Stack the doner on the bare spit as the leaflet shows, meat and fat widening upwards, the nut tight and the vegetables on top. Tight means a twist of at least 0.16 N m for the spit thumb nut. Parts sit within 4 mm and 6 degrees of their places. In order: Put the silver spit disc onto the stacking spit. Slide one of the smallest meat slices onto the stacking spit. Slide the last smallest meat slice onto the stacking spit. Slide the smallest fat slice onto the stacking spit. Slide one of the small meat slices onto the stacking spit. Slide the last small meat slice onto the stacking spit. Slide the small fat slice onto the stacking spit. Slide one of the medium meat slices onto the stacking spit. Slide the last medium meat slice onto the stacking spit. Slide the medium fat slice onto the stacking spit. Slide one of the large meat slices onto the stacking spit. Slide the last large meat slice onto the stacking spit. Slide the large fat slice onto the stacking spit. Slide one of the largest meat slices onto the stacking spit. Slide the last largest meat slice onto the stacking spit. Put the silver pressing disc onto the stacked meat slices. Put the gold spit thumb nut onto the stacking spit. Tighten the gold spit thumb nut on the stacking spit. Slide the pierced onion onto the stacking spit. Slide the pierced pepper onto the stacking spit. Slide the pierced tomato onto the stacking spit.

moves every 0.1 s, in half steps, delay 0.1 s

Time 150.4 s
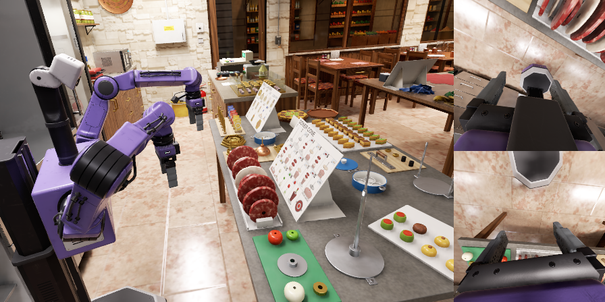C525 R443621455500600500459500591094e434565372 L457610553500600500541500409094e376556531

hold
R500496500 L500496500
R500484500e500484500 L500484500e500484500
R500468500e500468500 L500468500e500468500
R500450500e500452500 L500450500e500452500
R498438499e497446500 L498438499e500448500
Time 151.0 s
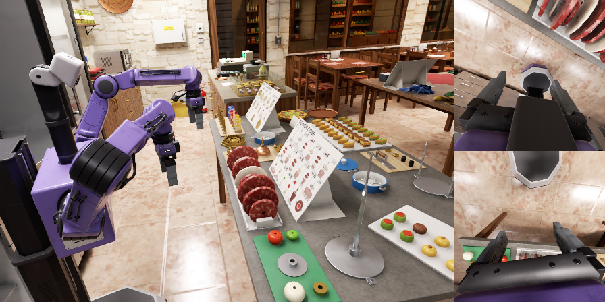C525 R443618456500600500459500591094e434563372 L458608553500600500541500409094e376554531

R500436500e497446500 L500436500e500448500
R500442500e497446500 L500442500e500448500
R500448500e500448500 L500448500e500448500
R500448500e500448500 L500448500e500448500
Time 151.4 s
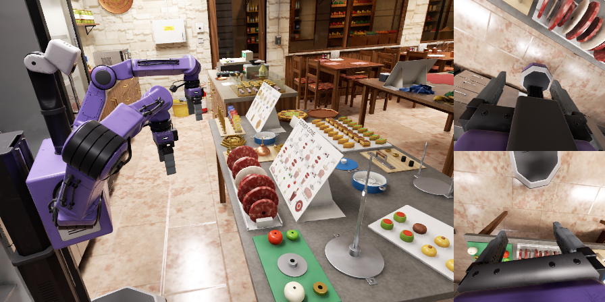C525 R443608455500600500459500591094e434554372 L457597553500600500541500409094e376545531

R500450500e500448500 L500450500e500448500
R500448500e500448500 L500448500e500448500
R500450500e500448500 L500448500e500448500
R500452500e502448501 L500450500e500448500
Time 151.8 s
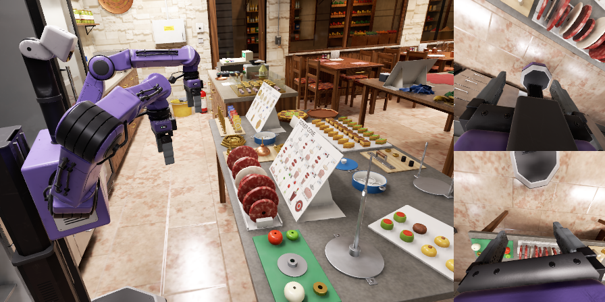C525 R443599455500600500459500591094e434545372 L457589553500600500541500409094e376536531

R500462500e504450501 L500460500e500448500
R498476499e503466500 Le500462500
hold
R500498500
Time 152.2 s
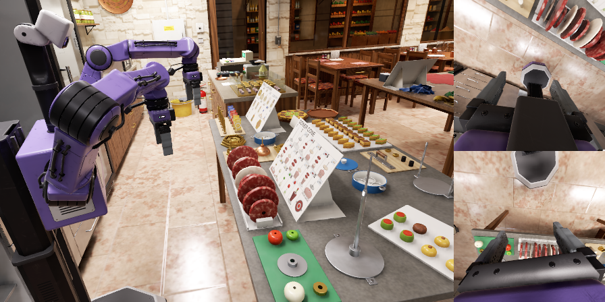C525 R443592455500600500459500591094e434536372 L457581553500600500541500409094e376527531

L500498500
hold
hold
hold
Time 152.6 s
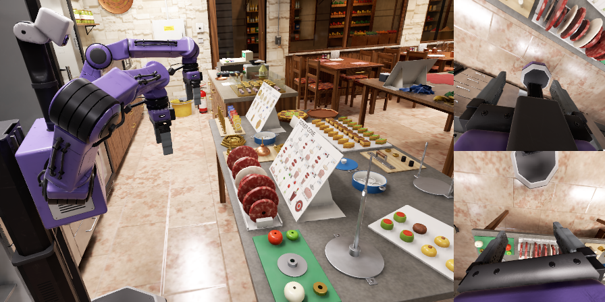C525 R443592455500600500459500591094e434536372 L457581553500600500541500409094e376527531

B500500505
B500500515
B500500530
L498500503 B500500544
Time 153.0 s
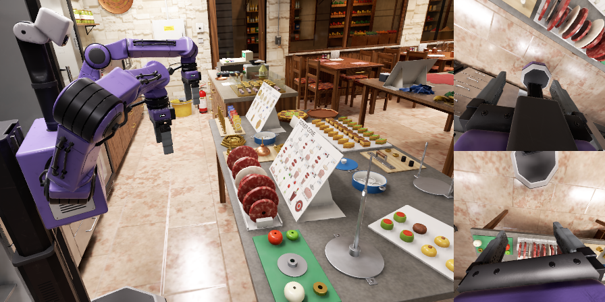C525 R443592458500600500455500590094e437536375 L454581556500600500545500410094e373527532

R496498505 L496500505 B500500556
L496500505 B500500566
R498500503 B500500573
B500500579
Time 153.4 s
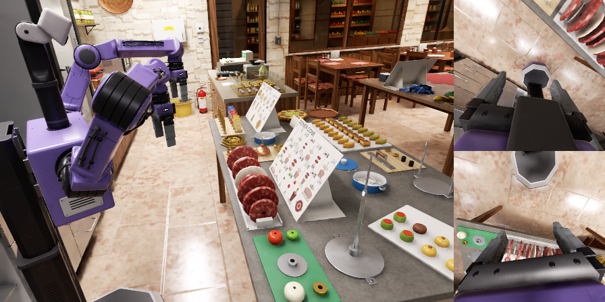C525 R441592472500600500443500582094e446536386 L437581570500600500557500418094e363527533

L497498500 B499500582
B499500583
B500500580
B500500576
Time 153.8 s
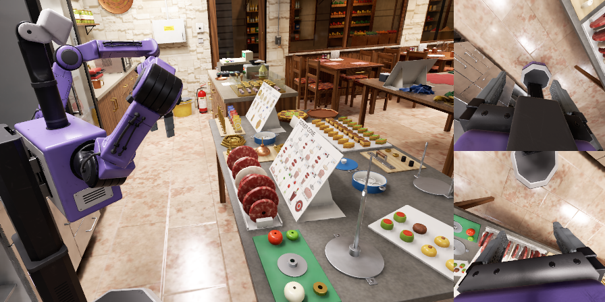C525 R433592491500600500426500567094e458536408 L407581586500600500574500433094e344526533

B500500569
B500500561
L501500498 B500500549
B500500537
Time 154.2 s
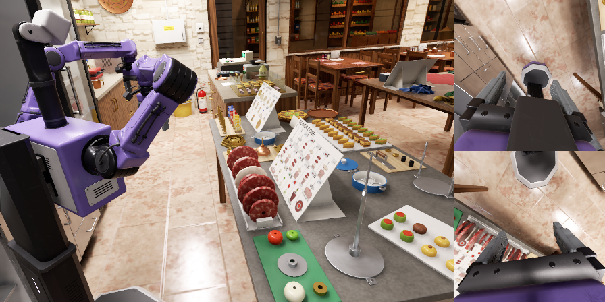C525 R424592505500600500414500552094e464536429 L380581594500600500585500448094e328526530

L504500498 B500500523
R504500498 B501500510
R504500498 L507500498 B509500501
B523500499
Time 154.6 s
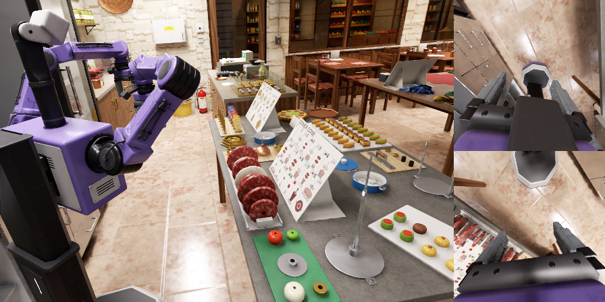C525 R421592509500600500412500547094e465536438 L372581595500600500588500453094e322527528

B539500500
B551500500
B560500500
B563500500
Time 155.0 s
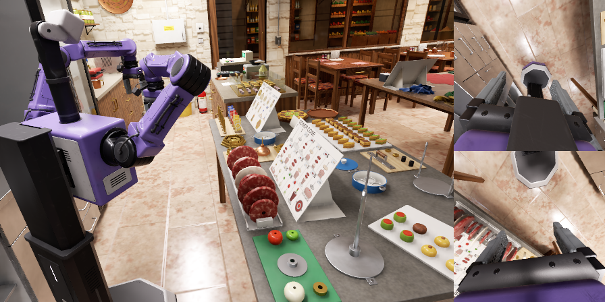C525 R430592527500600500412500547094e474536455 L382581612500600500588500453094e331527545

L500498500 B562500500
B555500500
B545500500
B531500500
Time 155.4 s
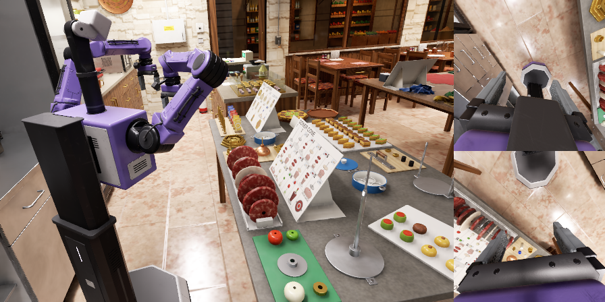C525 R440592545500600500412500547094e483536471 L392582631500600500588500453094e340527561

B515500500
B504500495
B499500484
B500500469
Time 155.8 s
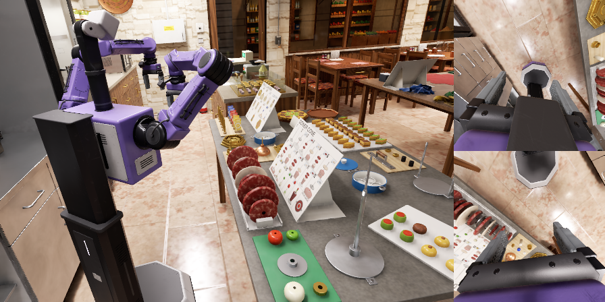C525 R443592548500600500412500548094e486536476 L396581635500600500588500452094e345527569

R503500500 B500500456
R506502502 L508502503 B500500445
B500500435
R501498496 L502498494 B501500427
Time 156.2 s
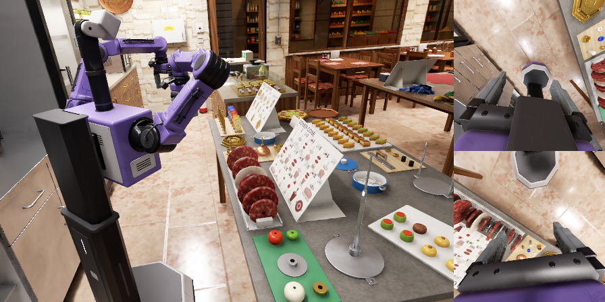C525 R450592540500600500419500558094e485536466 L414582632500600500581500442094e353527571

R499498494 B501500421
B500500418
B500500416
B501500418
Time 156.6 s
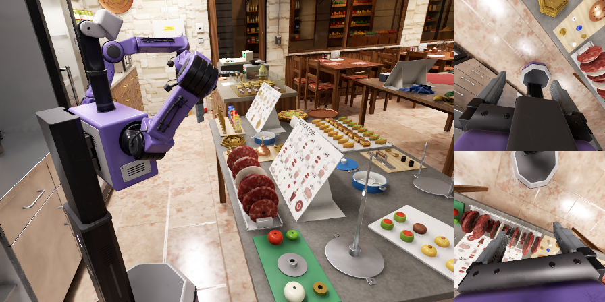C525 R459592522500600500433500575094e477536443 L444581619500600500566500425094e371527574

B501500421
L500498500 B501500427
B500500435
B500500446
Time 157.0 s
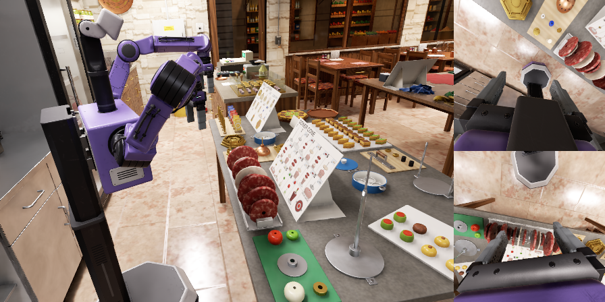C525 R464592502500600500453500588094e461536418 L473581600500600500547500412094e393527573

B500500457
L496500502 B501500469
R499500504 B500500483
L496500505
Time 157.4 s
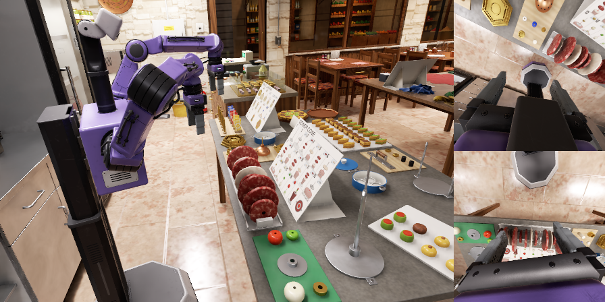C525 R465592493500600500461500592094e454536411 L482581590500600500539500408094e400527571

hold
hold
hold
hold
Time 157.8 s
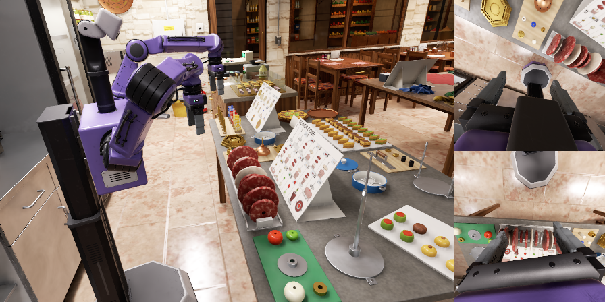C525 R465592494500600500462500592094e454536410 L482581591500600500538500408094e400527571

hold
hold
R502500501500504500500
R503502502500510500500
R506504505500518497500
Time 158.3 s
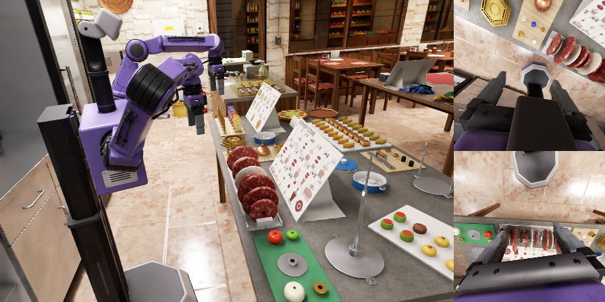C525 R465592494500600500462500592094e454536410 L482581590500600500539500408094e400527571

R511506505500526497500
R514508508501534496500e507500508
R517510510501542496500e510502510
R519512511502548494500e512502511
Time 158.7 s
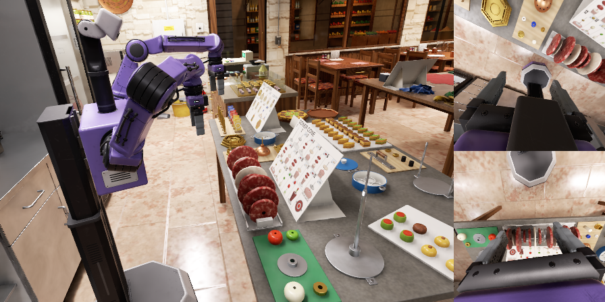C525 R467593495502600500478500597094e455536412 L482581590500600500539500408094e400526571

R522514514502556494500e511500515
R525516516503562492500e511500515
R527516517503570492500e511500518
R529518518504574491500e513500519
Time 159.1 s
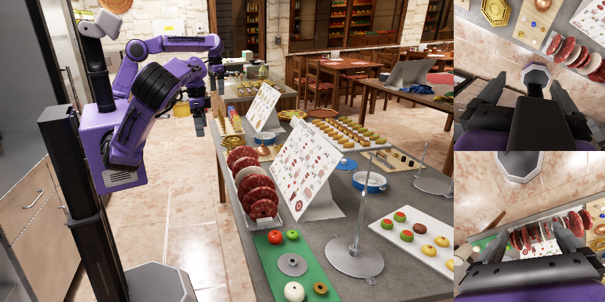C525 R470595497505600500506500600094e456536414 L482581590500600500539500408094e400526571

R530520520507580490500e515502521
R532522521508584489500e515502521
R533524522510588490500e515502523
R535524523513592489500e515502523
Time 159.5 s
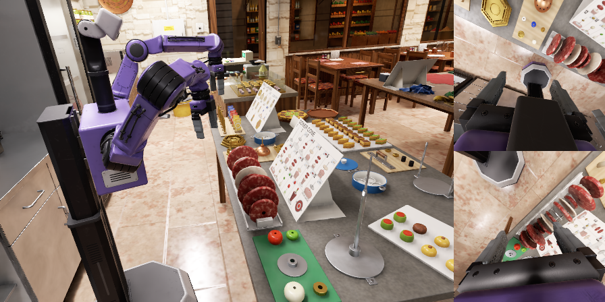C525 R475599500510599499550495586094e458536418 L482581590500600500538500408094e400527571

R537526524514594491500e517504525
R534526525515596489500e517504525
R534526525518596489500e515506526
R533526526518594489500e515506526
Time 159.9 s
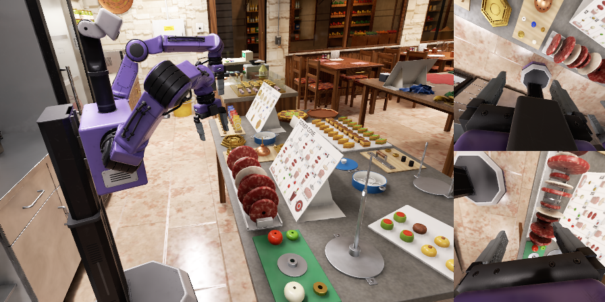C525 R482603504516599500588486546094e461536422 L482581590500600500538500408094e400527571

R533528526521594488500e515508526
R530528527523592489500e515508526
R528528526524592491500e517508525
R525526526526588492500
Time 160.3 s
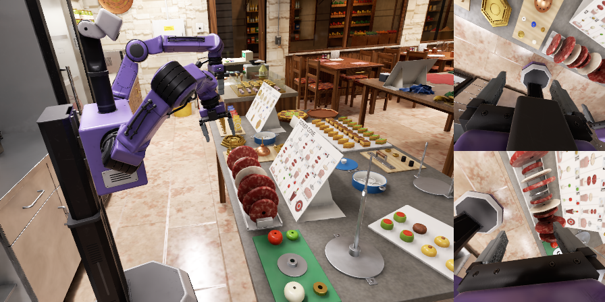C525 R487608509522598500597478490094e464537427 L482581590500600500539500408094e400527571

R524526525525584493500
R522526524525580493500
R522526524525576493500
R521524523525572493500
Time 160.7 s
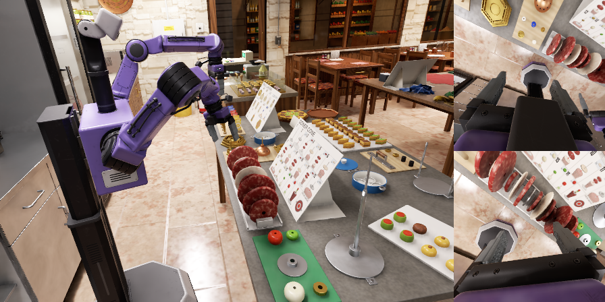C525 R491612513527596502578479441094e466539432 L482581590500600500538500408094e400527571

R517522520524566495500
R514520518522560497500
R513518517520554497500
R511518515517546497500
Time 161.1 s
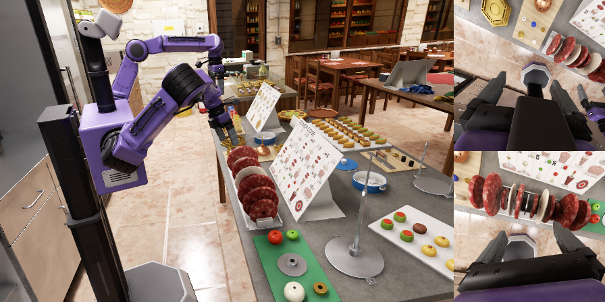C525 R495616517531595503547488413094e468540435 L482581590500600500539500408094e400527571

R509514514515540496500
R506512512514532498500
R506508509511526498500
R502506507508518499500
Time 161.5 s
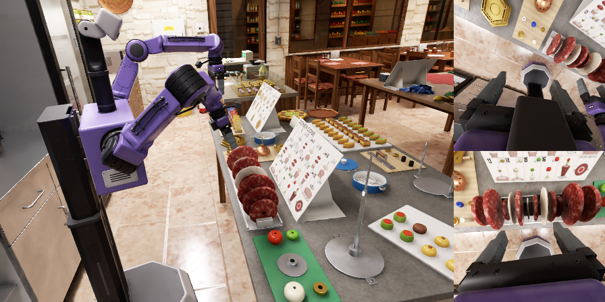C525 R496619520533594504523496403094e469541438 L482581591500600500539500408094e400527571

R502504504506512499500
hold
hold
hold
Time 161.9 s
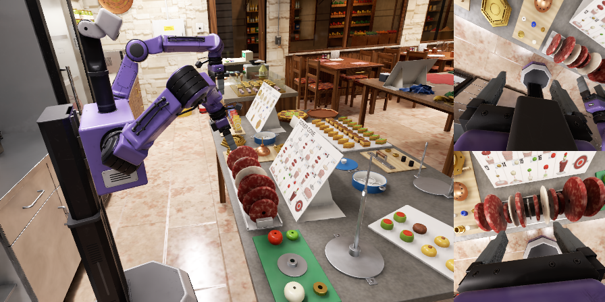C525 R497620520534594505514500401094e470542439 L482581590500600500539500408094e400527571

R504512501500500500460
R512528501500500500460
R520556503500500500460
R528576503500500500460
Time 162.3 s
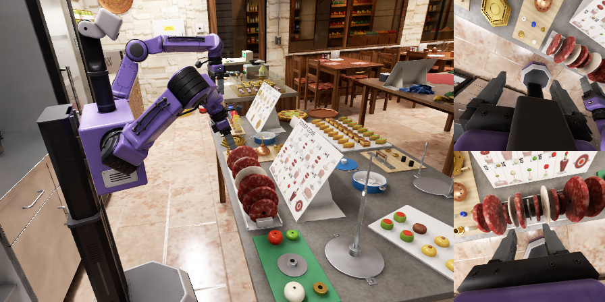C525 R498624521534594505514500401042e471543440 L482581590500600500539500408094e400527571

R528578503500500500469
R523566502
R516544502
R509528502
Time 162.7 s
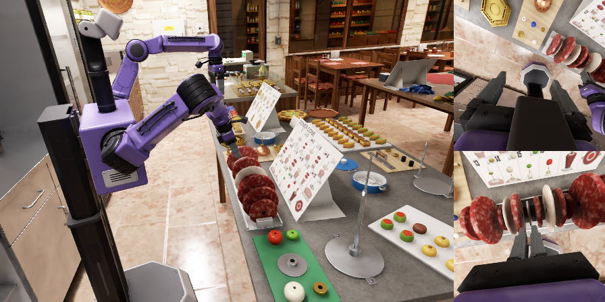C525 R503636521534594505514500401011e475549443 L482581591500600500539500408094e400527571

R504512501
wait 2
R500500500
hold
R500502500 L499500502
R503508500 L497494510
